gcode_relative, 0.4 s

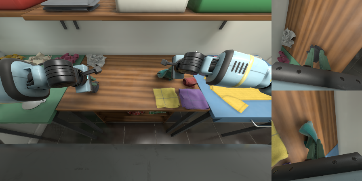R 625 -214 893, 68 0 -74, 74 0 68, 2. L 514 225 905, 57 0 -82, -81 -16 -56, 16. Base. Head 0 54. Camera 197 0 1271, 58 0 -81, 0 -100 0

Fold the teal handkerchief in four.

T1 G91 G1 X20.8 Y0.2 Z37.6 A0.0 B-1.9 C0.0 S0.0
